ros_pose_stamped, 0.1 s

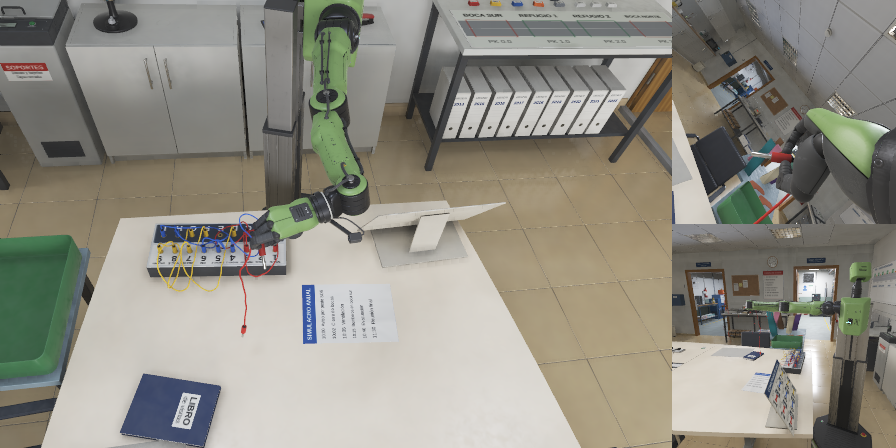R 10 -891 572, -68 -18 -71, -49 -62 62, 2, tips 14 34 107, 19 56 108, 6 46 63, -10 43 56. Base. Camera 180 -1446 1358, -2 63 -77, 99 13 8
pose: {position: {x: 0.0104, y: -0.8914, z: 0.5718}, orientation: {x: 0.848, y: -0.370, z: -0.299, w: 0.235}}
gripper: {position: 0.0022}
thumb: {thumb_x: 0.0144, thumb_y: 0.0338, thumb_z: 0.1067}
index: {index_x: 0.0187, index_y: 0.0562, index_z: 0.1077}
middle: {middle_x: 0.0065, middle_y: 0.0457, middle_z: 0.0627}
ring: {ring_x: -0.0099, ring_y: 0.0433, ring_z: 0.0557}
base: {forward: 0.0000, left: 0.0000, turn_left: 0.000}

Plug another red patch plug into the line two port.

pose: {position: {x: 0.0104, y: -0.8915, z: 0.5720}, orientation: {x: 0.847, y: -0.371, z: -0.300, w: 0.234}}
gripper: {position: 0.0002}
thumb: {thumb_x: 0.0154, thumb_y: 0.0430, thumb_z: 0.1025}
index: {index_x: 0.0202, index_y: 0.0459, index_z: 0.1015}
middle: {middle_x: 0.0065, middle_y: 0.0457, middle_z: 0.0628}
ring: {ring_x: -0.0099, ring_y: 0.0432, ring_z: 0.0558}
